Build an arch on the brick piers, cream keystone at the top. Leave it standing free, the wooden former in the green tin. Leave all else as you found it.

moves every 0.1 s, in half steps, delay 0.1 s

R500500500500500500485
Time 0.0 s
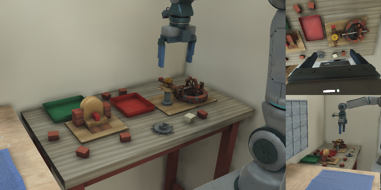C524 R532575488500600500585500553110e584504418

R488502508504502501500
R469504520509504503460
R447516534515508506474
R431532543520510510477
R420546549522512510500
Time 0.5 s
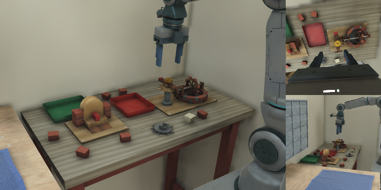C524 R524577493497600508587499549054e582505421

R417554550524512511500
R417558552526512512500
R419560551526512512500
R420560549526514512500
R422564548526514512500
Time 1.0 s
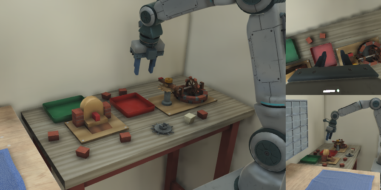C524 R503592506490595529592498539047e571509430

R428562544526512512500
R436560540522510510500
R450550531519508507500
R466540522515506506500
R481526512509504503500
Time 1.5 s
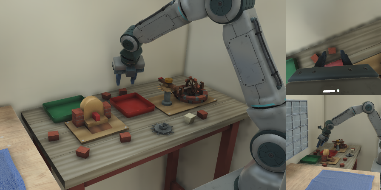C524 R485607516486586548596499529047e553517437

R491516507505502504500
R496510505
R499506502502500501500
hold
hold
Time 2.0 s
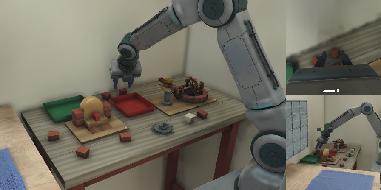C524 R484610517485585551596500528047e551518437

hold
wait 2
R504514501500502500500
R506528502
R506532502
R504524501
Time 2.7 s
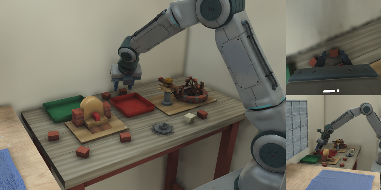C524 R485614517486585551596500527047e549519437

R500514500
R498508499
R500504500
R502504501
R500502500
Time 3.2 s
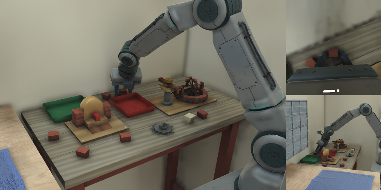C524 R485617518486585551596500527047e548520438

hold
R500498500502500501474
R500500500
R500500500500500500500
hold
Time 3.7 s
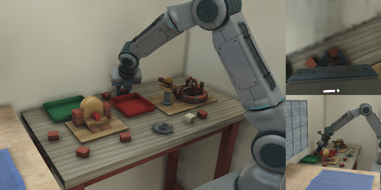C524 R485617517486585551596500527029e547520437

hold
hold
R501482498496504500500
R501466498492508504500
R500458494485512507500
R499462487476518508500
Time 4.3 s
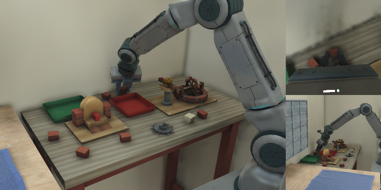C524 R485613517486586549597502524029e549519438

R495464479471522510500
R493468472471522510500
R493472467472522511500
R492476465471522510500
R493480461471522510500
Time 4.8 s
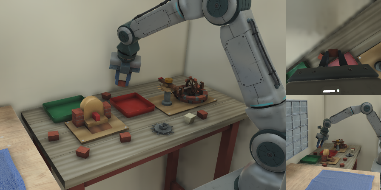C524 R484605511486594530599514504029e554518440

R491482460471522510500
R491484460471522510500
R491486460471522510500
R492488459471522510500
R492488459471522510500
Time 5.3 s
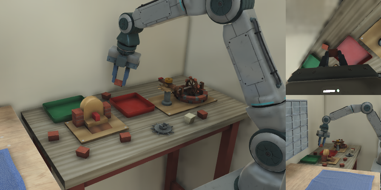C524 R482600501481598508596521480029e557517442

R492490459471522510500
R492492459472522511500
R493492457472522513500
R491492456470522512500
R490494458471522510500
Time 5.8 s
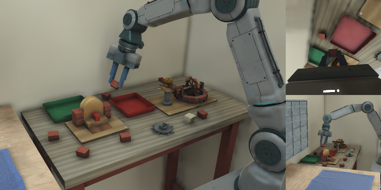C524 R479597490470595487587521456029e560516442

R492496459471522510500
R493496457471522510500
R493496457471522510500
R490498458471522510500
R490498458471522510500
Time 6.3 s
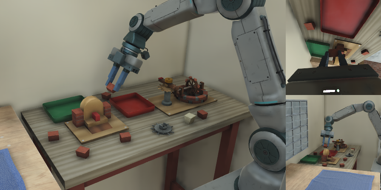C524 R477596479458586470574514434029e563515442

R491500460472522511500
R492502463475520510500
R495502473483514506500
R496502482488510504500
R498504489492506504500
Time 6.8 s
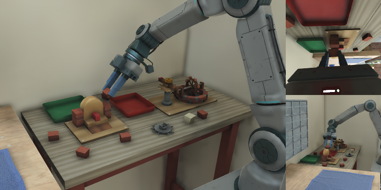C524 R475596469445574461560503420029e566513441

R498504493495504502500
hold
R498502499498500499500
R500500500
hold
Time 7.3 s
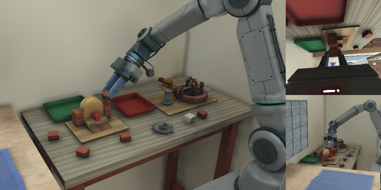C524 R474597467442571459558500418029e566513441

hold
hold
hold
R497506497
R495514496499500502500
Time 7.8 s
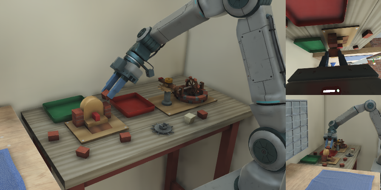C524 R474597467442571459558500418029e566513441

R493518495
R493516495
R494512493
R495510496
R497508497
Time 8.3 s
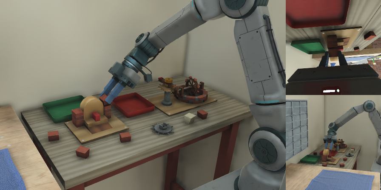C524 R473601466442570459558500418029e565514442

R499504497500500500518
hold
R500500500
hold
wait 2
R503476503
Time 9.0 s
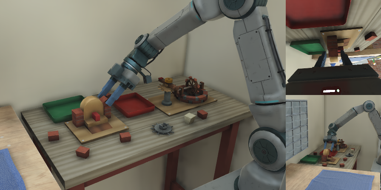C524 R472602465442570459558500418047e564515443

R507448505
R513420505
R518406503
R535402504500502500500
R555408506
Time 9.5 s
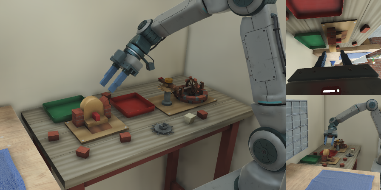C524 R475587466442570459558500418047e569511437

R579432510
R598460511
R608490513498502499500
R611512511
R608532513
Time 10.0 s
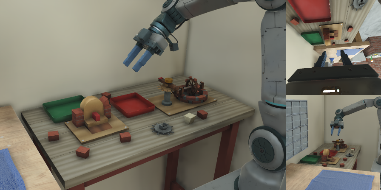C524 R496573469441570460556500417047e581506425

R604542513500500500500
R603548511
R601554510
R598558511501500498500
R594562511501502498500
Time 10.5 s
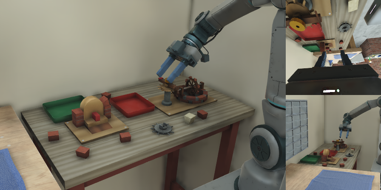C524 R523583472440570460556500417047e587505421

R592564511
R590566510
R584566510
R576562507
R560550505
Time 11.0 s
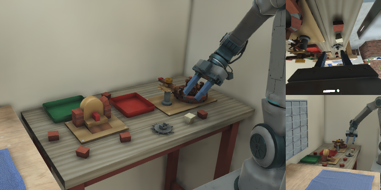C524 R547600475440570461555501416047e589506428

R541536505501502498500
R523524502
R513514500
R506508500
R504504501
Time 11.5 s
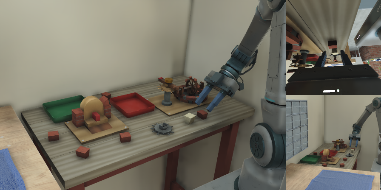C524 R557609476440571462554501416047e590507434

hold
hold
hold
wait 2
R500516500
R500530500
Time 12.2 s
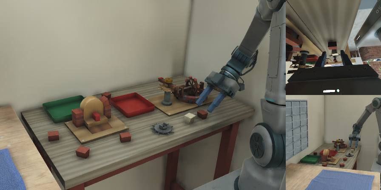C524 R558610476440571462554501416047e590507435

R499530502
R499522502500498500500
R500514500
R500510500
hold
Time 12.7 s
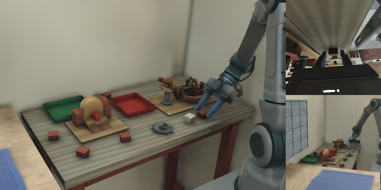C524 R557616477441571461555500416047e589509440

R500504500
R500502500500500500474
hold
hold
hold
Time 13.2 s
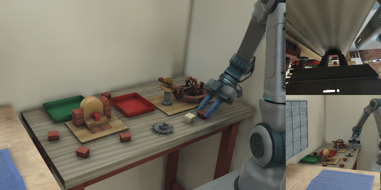C524 R557617476441571461555500416029e589510441

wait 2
R496476500501500496490
R486450497505500491500
R461436490511500483500
R435438484515500478500
R415444481518498475500
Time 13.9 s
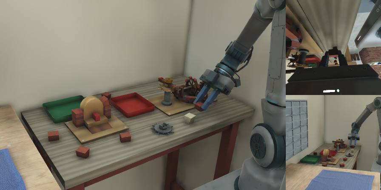C524 R552607475447578465555500416029e589506430

R408450477519498473500
R402456476519500473500
R400460476521500474500
R400466476521500474500
R400470476519500473500
